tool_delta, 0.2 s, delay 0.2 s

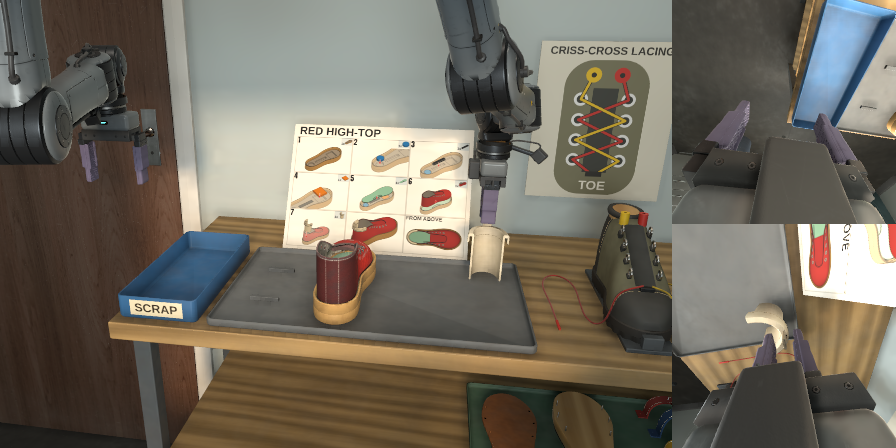R 312 416 1172, 0 100 0, 16 0 99, 27. L -424 322 1135, 0 100 0, 99 0 -17, 94. Base. Camera 548, 0 35 94, 100 0 0

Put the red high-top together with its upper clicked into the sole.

R500500509500500500500 L500500500 B500500500
